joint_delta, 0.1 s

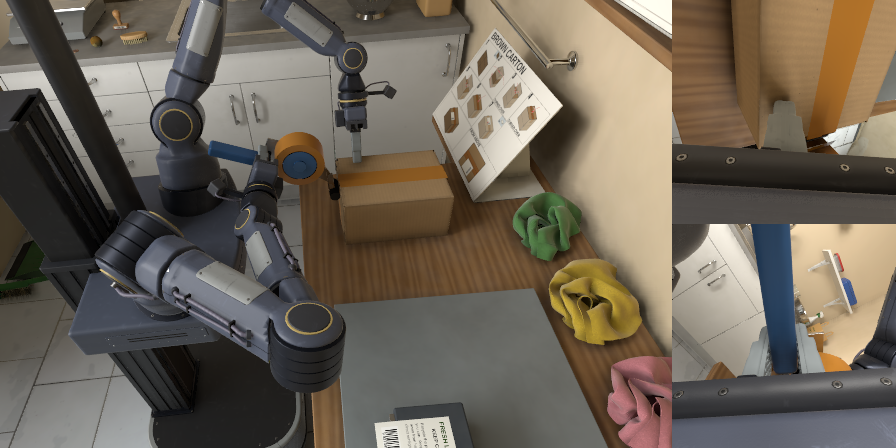R joints 37 74 57 144 -51 -20 -116, 240 99 1064, 0 100 0, 40 0 92, 22. L joints 7 28 7 102 2 50 -3, 459 152 997, 0 -42 -91, -2 -91 42, 0. Torso joints 561. Base. Camera 351 -725 1657, 4 71 -71, 99 -10 -5

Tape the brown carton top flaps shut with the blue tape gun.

R495492497502501490479478 L499509497504497491502501 B500500500
